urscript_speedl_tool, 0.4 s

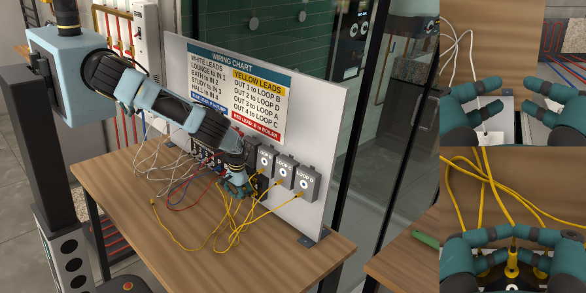R 75 826 1093, 5 100 5, -67 0 74, 0, tips 19 -5 107, 19 6 106, -19 12 107, -19 -12 107. L -398 680 1509, 3 100 2, -62 0 78, 24, tips 19 20 109, 19 -20 109, -19 -20 109, -19 20 109. Base. Camera 884, 0 49 87, 100 -1 0

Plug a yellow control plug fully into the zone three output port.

speedl(in_tool([-0.024, -0.001, 0.002, 0.00, 0.00, 0.00]), a=5) # right
rq_move(255) # right
set_thumb([0.000, 0.000, 0.000]) # right
set_index([0.000, 0.000, 0.000]) # right
set_middle([0.000, 0.000, 0.000]) # right
set_ring([0.000, 0.000, 0.000]) # right
speedl(in_tool([0.000, 0.000, 0.000, 0.00, 0.00, 0.00]), a=5) # left
rq_move(201) # left
set_thumb([0.000, 0.000, 0.000]) # left
set_index([0.000, 0.000, 0.000]) # left
set_middle([0.000, 0.000, 0.000]) # left
set_ring([0.000, 0.000, 0.000]) # left
set_base([0.000, 0.000, 0.000])
